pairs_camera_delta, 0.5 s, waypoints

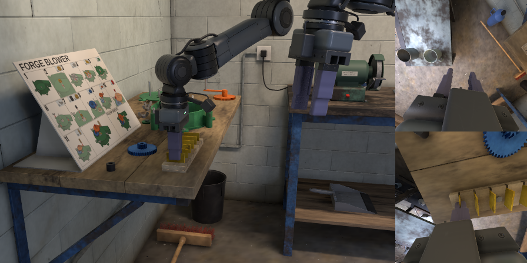R -55 57 954, 0 96 29, 21 -28 94, 2. L 188 -45 650, -11 96 24, -38 -26 88, 39. Base. Camera 1217, 0 -96 -29

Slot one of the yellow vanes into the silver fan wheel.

R: position x=+0 y=-52 z=+17 rotation rx=-0.1 ry=+5.5 rz=+1.8 grip=-1 | L: position x=+0 y=+0 z=+0 | base forward=+0 left=+0 turn_left=+0.0
